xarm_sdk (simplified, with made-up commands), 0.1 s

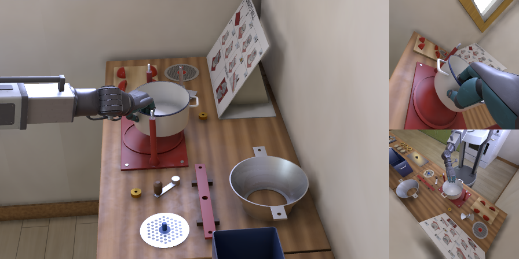R 693 244 114, 18 24 -95, 57 76 30, 0, tips 19 43 121, 20 57 121, 4 50 123, -12 49 118, -27 59 107. Base. Camera 546 -1264 1142, 17 80 -58, 98 -21 0
arm.set_servo_cartesian([693.0, 244.3, 113.6, 162.6, 0.2, 143.1])
arm.set_gripper_position(0)
arm.move_thumb(18.6, 42.6, 120.9)
arm.move_index(20.5, 56.7, 121.5)
arm.move_middle(3.9, 49.8, 122.8)
arm.move_ring(-12.0, 48.8, 118.2)
arm.move_little(-27.2, 58.5, 107.1)
base.move(0.0, 0.0, 0.0)

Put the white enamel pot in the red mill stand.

arm.set_servo_cartesian([669.0, 238.3, 96.0, 161.9, 0.1, 143.7])
arm.move_thumb(23.1, 88.1, 82.8)
arm.move_index(19.4, 31.5, 109.8)
arm.move_middle(5.9, 31.9, 111.8)
arm.move_ring(-11.6, 45.0, 116.3)
arm.move_little(-27.3, 59.9, 107.1)
base.move(0.0, -0.1, 0.0)
